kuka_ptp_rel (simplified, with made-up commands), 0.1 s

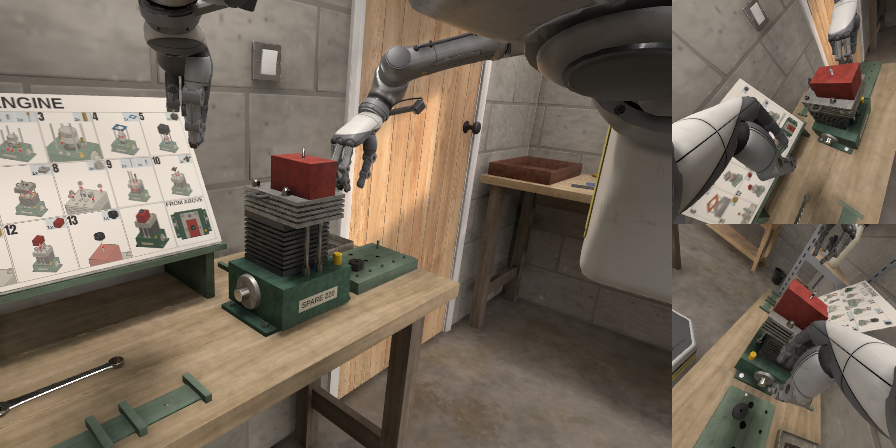R joints 90 65 -93 102 128 -44 -49, 625 -182 236, -1 1 -100, 7 100 1, 34, tips 15 28 133, 25 78 135, 7 79 135, -11 44 70. L joints 82 78 -74 129 75 -53 42, 595 194 351, 0 -1 -100, -82 58 0, 11, tips 15 -31 134, 17 -70 136, 7 -47 80, -11 -44 71. Torso joints 702. Base. Camera 42 512 422, 64 -71 -29, -73 -68 6

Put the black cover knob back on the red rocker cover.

R: PTP_REL {A1 -1.24, A2 -0.45, A3 -1.78, A4 -0.30, A5 -0.93, A6 3.11, A7 0.05}
R: GRIP(43.1)
L: PTP_REL {A1 0.11, A2 0.02, A3 0.04, A4 -0.01, A5 0.16, A6 -0.07, A7 -0.05}
L: GRIP(11.7)
SET_torso({t1 -1.0})
